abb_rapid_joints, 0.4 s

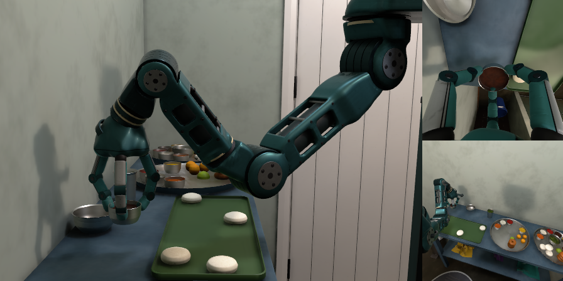R joints -31 48 92 -31 -109 -149, 553 217 91, 0 0 -100, -95 32 0, 49, tips 0 -30 153, 29 17 152, -30 17 152. Torso joints 491. Base. Camera 343 953 323, 8 -99 -15, -100 -8 1
MoveAbsJ [-30.6,48.0,92.3,-31.0,-108.7,-149.1], vmax, fine, tool0;
g_MoveTo 48.6;
Set_thumb [0.0,-30.0,152.6];
Set_index [29.1,16.8,152.1];
Set_middle [-29.6,17.1,152.4];
Set_torso [490.8];
Set_base [0.0,0.0,0.0];

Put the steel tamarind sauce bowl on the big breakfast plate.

MoveAbsJ [-23.2,51.1,94.6,-29.5,-112.0,-154.3], vmax, fine, tool0;
g_MoveTo 33.8;
Set_thumb [0.0,-21.1,149.7];
Set_index [18.8,11.2,148.7];
Set_middle [-18.6,10.7,148.8];
Set_base [-0.2,0.0,0.0];
